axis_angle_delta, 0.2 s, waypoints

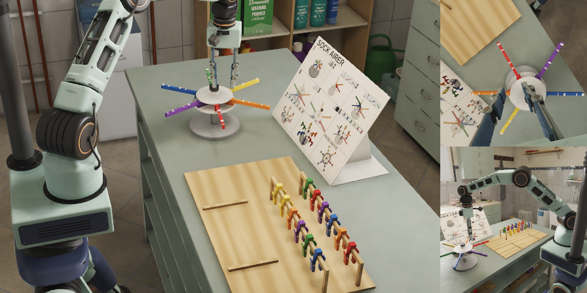R 512 379 1053, 0 1 -100, -92 38 1, 41. Base. Camera 3 -1294 1980, 24 80 -55, 96 -28 0

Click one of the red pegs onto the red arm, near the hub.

position: 1.1 -6.4 0.5; rotation: -0.17 0.17 0.97 2.1; gripper: 3.7
base: 0.0 0.0 0.0
